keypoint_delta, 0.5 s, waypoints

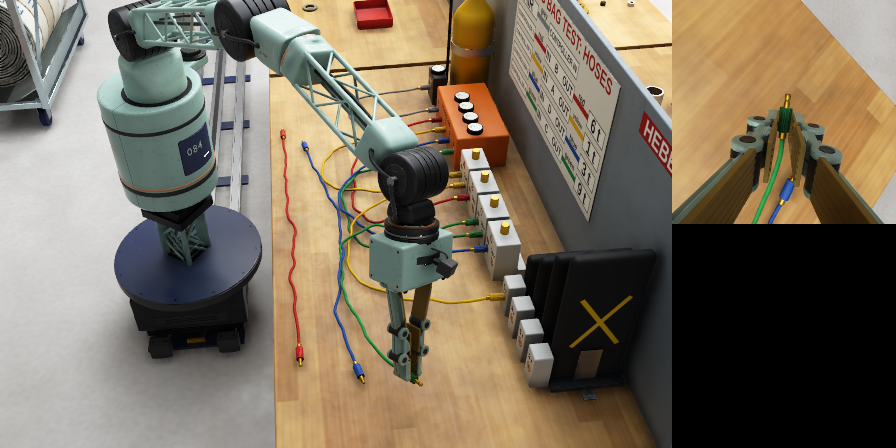R 80 1013 808, -3 93 -37, -77 -26 -58, 13. Base. Camera 1895, -3 65 76, 100 4 0

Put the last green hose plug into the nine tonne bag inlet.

R588515536507485467544484471 B500500500
